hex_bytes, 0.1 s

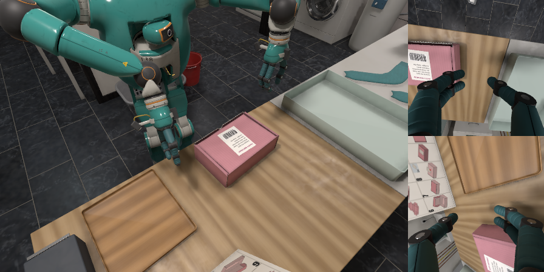R -96 535 393, 25 79 -55, -30 61 73, 66, tips 0 -42 146, 12 41 147, -12 41 147. L 227 486 664, 6 100 -8, 76 1 65, 40, tips 0 29 145, 12 -28 147, -12 -28 147. Base. Camera 1480, -1 75 66, 100 2 0

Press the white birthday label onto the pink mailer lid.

done
